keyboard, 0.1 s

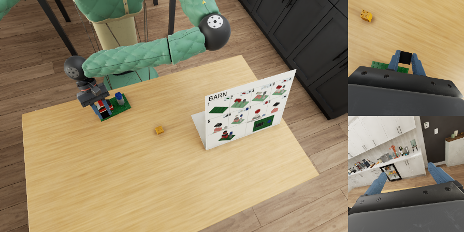R -386 180 215, 52 7 -85, -85 14 -51, 110. L -251 730 325, 30 82 -49, -85 0 -53, 31. Camera 857, 6 91 40, 100 -6 0

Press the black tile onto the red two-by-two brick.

L> a8 r4 w19 x11
